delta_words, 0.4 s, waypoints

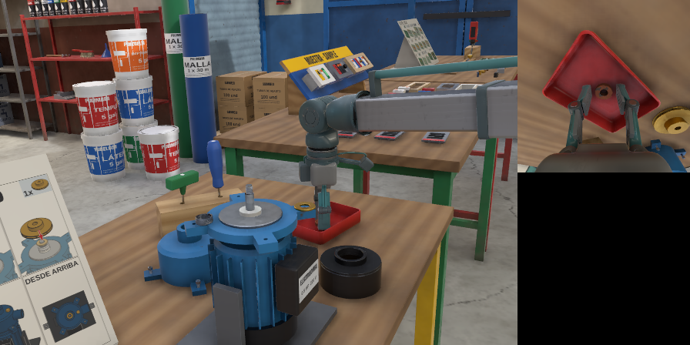R 116 430 970, 0 100 0, 2 0 -100, 42. Base. Camera 451, -2 31 95, 100 5 0

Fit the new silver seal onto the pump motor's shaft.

R up 19 near 1 tipaway 0 B500500500
